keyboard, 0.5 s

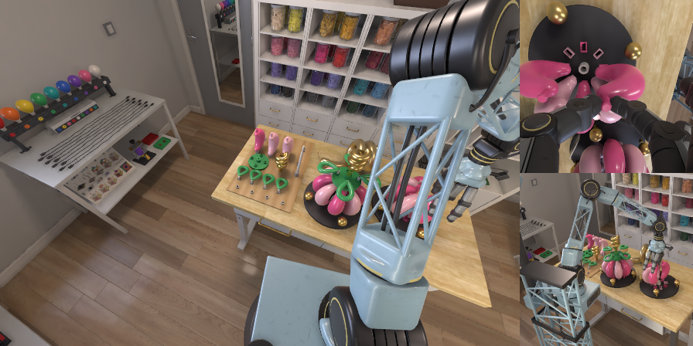R 659 624 382, -3 100 -8, -40 -8 -91, 6, tips 0 -17 175, 30 94 176, 0 13 178, -30 101 174. Base. Camera 848, 0 79 61, 100 0 0

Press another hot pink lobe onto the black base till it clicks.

> a3 f6 w1 e1 x6 thumb 0 -4 2 middle 0 5 3
